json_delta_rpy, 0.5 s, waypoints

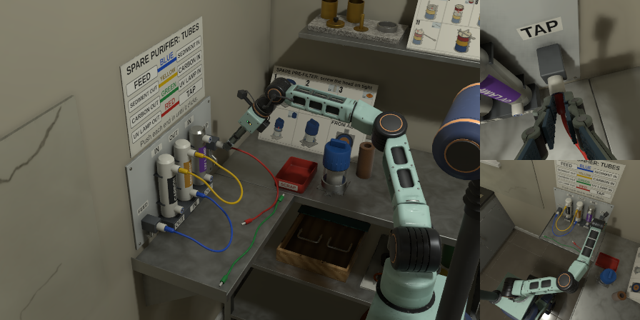R 693 -320 196, 58 1 -81, 1 -100 0, 13. Base. Camera -30 1148 1189, 36 -76 -54, -91 -43 0

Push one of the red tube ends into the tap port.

{"arm": {"position": {"x": -1.9, "y": 0.4, "z": 0.9}, "grip": 0.19}, "base": {"forward": -0.1, "left": 0.0, "turn_left": 0.0}}
